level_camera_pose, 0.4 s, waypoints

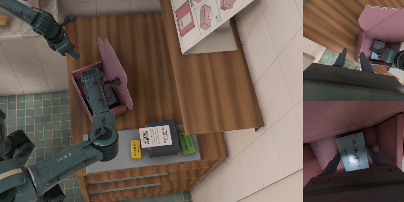R -51 1377 618, 14 99 7, 44 0 -90, 88. L -160 1259 759, 42 90 6, 43 -14 -89, 40. Base. Camera 2156, 10 91 41, 99 -11 0
R487844404514599507544500410088 L460815440542590506543486411040 B500500500

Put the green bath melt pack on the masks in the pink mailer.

R488824401515599508544501410110
